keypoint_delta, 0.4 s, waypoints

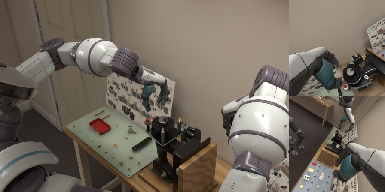R 266 780 898, 10 99 -14, -58 17 80, 4, tips 22 40 153, 24 76 155, 8 54 93. L 6 818 1164, 0 100 1, -75 1 -67, 47, tips 21 -24 153, 34 -91 155, 9 -92 154. Base. Camera 1948, -2 56 83, 100 4 0

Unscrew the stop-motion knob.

R500500500503500497498501504t500500500i499500500m500500500 L509501484504500502498500496t500499500i500500500m500499500 B500500500
